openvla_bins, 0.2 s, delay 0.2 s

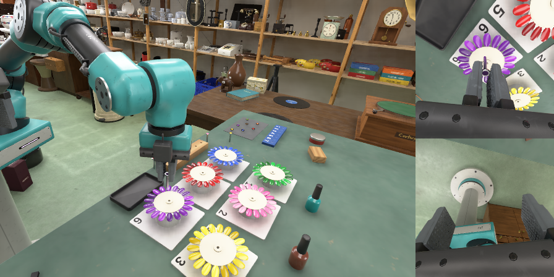R -352 -7 339, -7 88 47, -17 45 -88, 94. L -86 71 489, -8 87 48, 100 8 1, 11. Camera 401, 7 -88 -47

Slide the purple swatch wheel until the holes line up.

128 128 128 128 128 128 255 129 131 126 128 135 132 1
